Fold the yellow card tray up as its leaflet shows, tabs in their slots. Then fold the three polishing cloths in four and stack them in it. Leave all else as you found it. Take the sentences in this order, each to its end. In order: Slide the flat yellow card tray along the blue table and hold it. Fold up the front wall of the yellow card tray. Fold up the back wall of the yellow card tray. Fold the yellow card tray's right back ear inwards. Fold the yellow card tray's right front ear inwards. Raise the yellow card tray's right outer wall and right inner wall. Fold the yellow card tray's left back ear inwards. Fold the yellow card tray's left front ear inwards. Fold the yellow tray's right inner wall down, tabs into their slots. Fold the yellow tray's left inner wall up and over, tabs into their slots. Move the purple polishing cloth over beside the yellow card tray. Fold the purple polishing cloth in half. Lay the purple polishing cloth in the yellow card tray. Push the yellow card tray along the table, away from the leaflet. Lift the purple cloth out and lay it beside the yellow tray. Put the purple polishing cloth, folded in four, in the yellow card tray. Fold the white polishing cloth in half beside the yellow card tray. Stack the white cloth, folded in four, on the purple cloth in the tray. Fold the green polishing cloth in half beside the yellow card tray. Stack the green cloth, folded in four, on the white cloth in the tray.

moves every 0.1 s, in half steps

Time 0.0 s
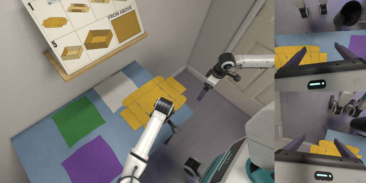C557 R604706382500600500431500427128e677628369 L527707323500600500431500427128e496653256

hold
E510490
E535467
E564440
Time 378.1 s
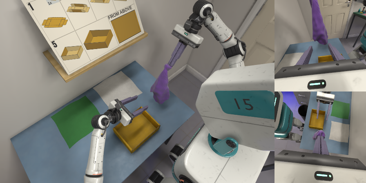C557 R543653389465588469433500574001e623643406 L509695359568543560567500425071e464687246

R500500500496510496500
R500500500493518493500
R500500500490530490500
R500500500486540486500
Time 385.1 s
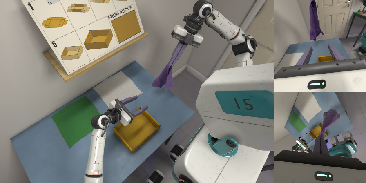C557 R543653389465588469594531485001e629635403 L509695359568543560567500425071e464687246

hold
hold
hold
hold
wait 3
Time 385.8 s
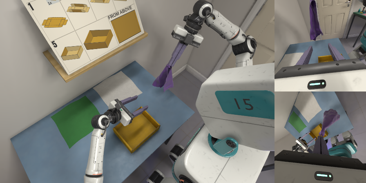C557 R543653389465588469594531485001e629635403 L509695359568543560567500425071e464687246

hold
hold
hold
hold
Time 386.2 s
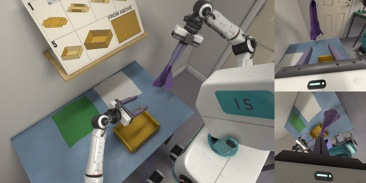C557 R543653389465588469594531485001e629635403 L509695359568543560567500425071e464687246

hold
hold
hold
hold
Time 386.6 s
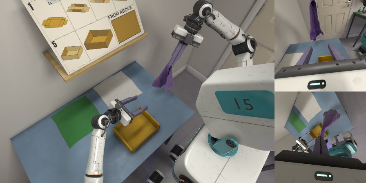C557 R543653389465588469594531485001e629635403 L509695359568543560567500425071e464687246

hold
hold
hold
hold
L509502506501498499497
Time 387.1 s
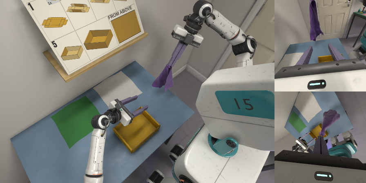C557 R543653389465588469594531485001e629635403 L509695359567543560567500426071e464687246

L517504508504498496494
L524506512506496494500
L527506515508494494489
L531506516510494493500
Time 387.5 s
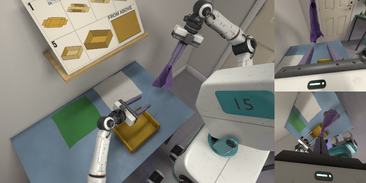C557 R543653389465588469594531485001e629635403 L515696362567537565569501428060e465690246

L534506516510494490496
L536508518510494490500
L534508519510494490495
L536506518510494490500
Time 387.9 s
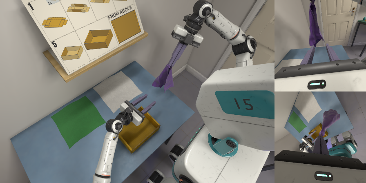C557 R543653389465588469594531485001e629635403 L523698366566527570572500431051e467696246

L536508518510494493496
L536508518510494493500
L536508518510494490495
L534508519510494490500
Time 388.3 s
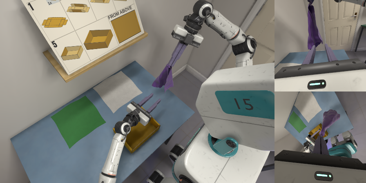C557 R543653389465588469594531485001e629635403 L531699370564517575576500435042e470701247

L533506521508494491500
L532506522507494493500
L530506524506496494500
L529506525
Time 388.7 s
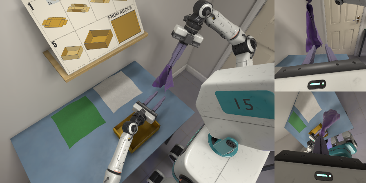C557 R543653389465588469594531485001e629635403 L538701375563510577578500437042e473706251

L526506528
L522504526
L519504524
L516504521
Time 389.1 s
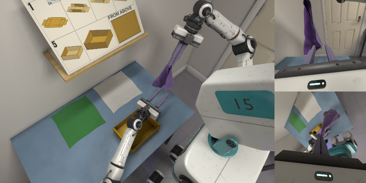C557 R543653389465588469594531485001e629635403 L542702381563510577578500437042e475707258

L514502517
L507500510
hold
hold
hold
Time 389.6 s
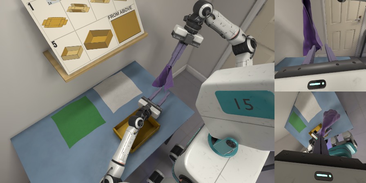C557 R543653389465588469594531485001e629635403 L544702382563510577578500437042e475707261

L503504503
L506506508500500500492
L504506507
hold
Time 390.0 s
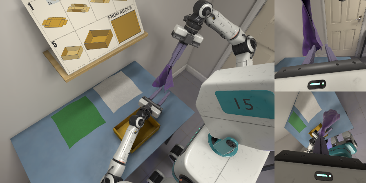C557 R543653389465588469594531485001e629635403 L545703383563510577578500437036e476707262

L500500500
L500500500500500500492
hold
L500500500500500500492
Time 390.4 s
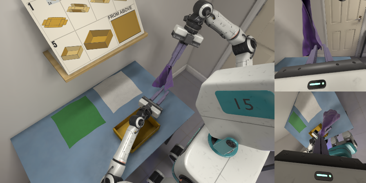C557 R543653389465588469594531485001e629635403 L545703383563510577578500437018e476707262

hold
L500498500500500500492
hold
L500500500500500500496
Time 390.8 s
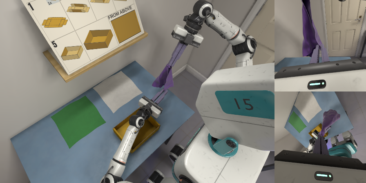C557 R543653389465588469594531485001e629635403 L545703383563510577578500437002e476707262

hold
L500502500500500500497
hold
hold
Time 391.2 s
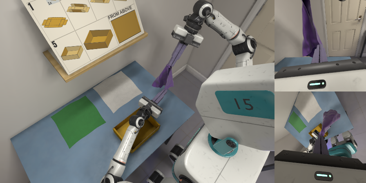C557 R543653389465588469594531485001e629635403 L545703383563510577578500437002e476707262

hold
hold
R501500504501496501500 L499498499499500501500
R504500507504492501500 L494496497496500504500
R506500511506486503500 L491494497494500506500
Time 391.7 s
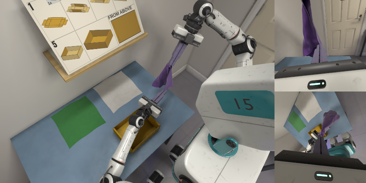C557 R544653390466589469594532490001e629635403 L544702383562513577578500437002e475705262

R506500514506480506500 L490492496493502507500
R507502518506478506500 L489492495492502509500
R509502520509476506500 L487490496490502510500
R509502520510474507500 L486488497490502510500
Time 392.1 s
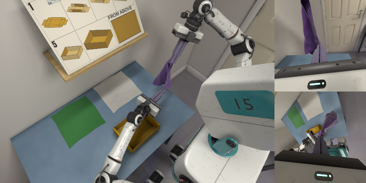C557 R546654394468589468593537509001e628636404 L541700382562522575577501436002e471698263

R509502520509474506500 L486488497489502509500
R507504518509476506500 L487488496489500509500
R507504518510476507500 L487488496490500510500
R507506518510474507500 L487488496492502509500
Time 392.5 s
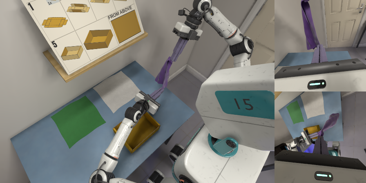C557 R547654398469590468587540529001e628637404 L538697381561532573576502436002e468690264

R507506518509474506500 L489488497492502509500
R506506517509474506500 L489486500490502510500
R506506517507474507500 L490488499490502510500
R506508517507474507500 L490488499489502509500e493462510
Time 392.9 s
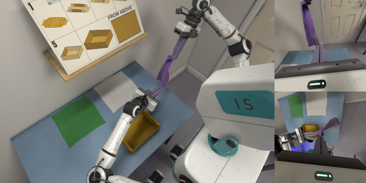C557 R549656402471590467577542548001e626638405 L536695381559541569575502434002e467684267

R507510515510474507500 L487488499489502509500
R507508515510476507500 L487486499490502510500
R506508517509476506500 L490486499492502509500
R506510517509474506500 L490488499492502509500
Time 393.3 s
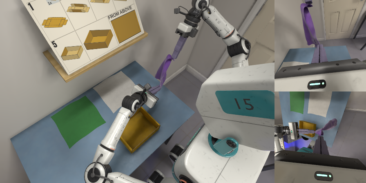C557 R550658405473591468564541565001e626640405 L533692381557550565574502433002e466676269

R505512515509474506500 L489488500490502510500
R506512514509474508500e507496498 L490488502490502510500
R506512514509474508500e508490497 L492488500489502509500
R505510515510476507500e504496499 L492490500489500509500
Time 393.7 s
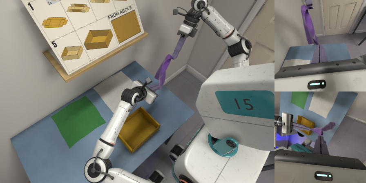C557 R551661409474592469547540579001e627639405 L531689381554559560573502432002e466670273

R505512515509476506500e501504501 L489490500490500510500
R506514514509474506500 L489490500490502510500
R506516514509474506500 L492488500490502510500
R506516514509474506500 L490490502490502510500
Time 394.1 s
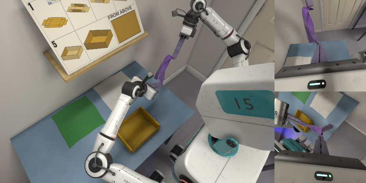C557 R553664412476593470529536589001e627641406 L529687381550567555572502431002e468664277

R503516514509474508500 L490490502492502509500
R503516514509474508500 L492490503492502509500
R504518513509476506500 L492490503490502510500
R504518513509476506500 L493490502489502509500
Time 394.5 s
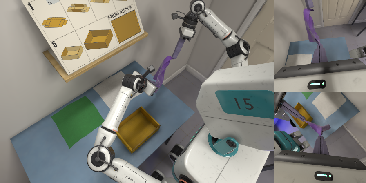C557 R554668415477593472510531595001e627643406 L527685381546574549571502430002e470658281

R504518513509474506500 L492490500490502510500
R504520513509474506500 L490492502490502510500
R503520511509474508500 L492490503490500510500
R503520511509474508500 L493490504490500510500
